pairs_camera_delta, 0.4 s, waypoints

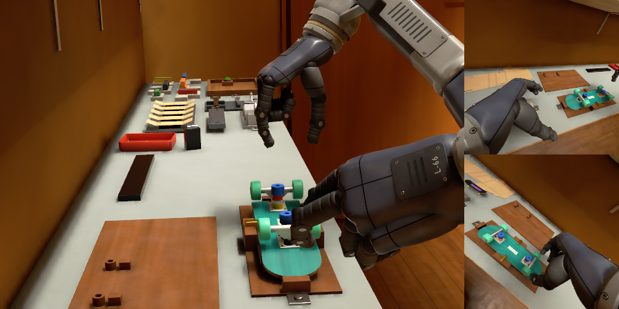R 80 -25 914, 5 99 14, -97 8 -21, 30, tips 15 16 124, 15 78 125, 6 44 74, -10 40 66, -21 39 60. L 117 62 575, -1 50 86, 100 -4 3, 92, tips 15 7 124, 24 -100 125, 7 -100 126, -10 -40 66, -22 -39 59. Base. Camera 331, -3 -97 -26

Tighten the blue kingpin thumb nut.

R: position x=+25 y=-15 z=+24 rotation rx=-6.8 ry=+14.8 rz=+2.9 grip=+1 thumb thumb_x=+0 thumb_y=+0 thumb_z=+0 middle middle_x=+0 middle_y=+0 middle_z=-1 ring ring_x=+0 ring_y=+0 ring_z=+0 little little_x=+0 little_y=+0 little_z=+0 | L: position x=+0 y=+0 z=+0 grip=+1 thumb thumb_x=+0 thumb_y=+0 thumb_z=+0 index index_x=+0 index_y=+0 index_z=+0 ring ring_x=+0 ring_y=+0 ring_z=+0 little little_x=+0 little_y=+0 little_z=+0 | base forward=+0 left=+0 turn_left=+0.0
